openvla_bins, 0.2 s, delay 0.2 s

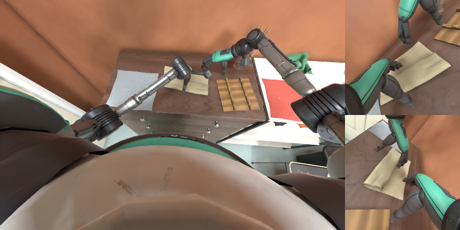R 225 -239 637, 1 37 93, -95 -30 13, 96, tips 15 -12 123, 21 106 124, 4 106 125, -13 107 122, -28 104 102. L 72 -176 636, 1 43 90, -23 88 -41, 96, tips 15 12 123, 21 -105 124, 4 -106 126, -12 -107 122, -27 -101 104. Base. Head 9 66. Camera 720, 0 -38 -92

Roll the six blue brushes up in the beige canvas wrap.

121 124 130 128 128 129 255 128 128 128 128 128 128 128 128 128 128 128 128 128 128 128 128 128 128 128 128 128 255 128 128 128 128 128 128 128 128 128 128 128 128 128 128 128 128 128 128 128 128
